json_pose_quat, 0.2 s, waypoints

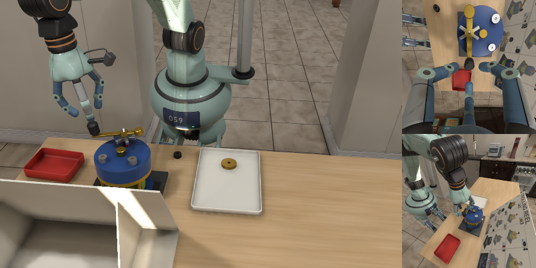R 540 -77 223, -3 15 -99, 92 -38 -8, 44, tips 0 -30 146, 26 15 147, -26 15 146. Base. Camera 1197 334 661, -80 -18 -57, -22 98 0
{"arm": {"position": [0.540, -0.077, 0.223], "rotation": [0.072, -0.831, -0.551, -0.032], "gripper": 0.044, "thumb": [0.000, -0.030, 0.146], "index": [0.026, 0.015, 0.147], "middle": [-0.026, 0.015, 0.146]}, "base": [0.000, 0.000, 0.000]}

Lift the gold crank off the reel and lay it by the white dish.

{"arm": {"position": [0.540, -0.077, 0.219], "rotation": [0.069, -0.830, -0.552, -0.032], "gripper": 0.045, "middle": [-0.027, 0.015, 0.147]}, "base": [-0.001, 0.000, 0.000]}
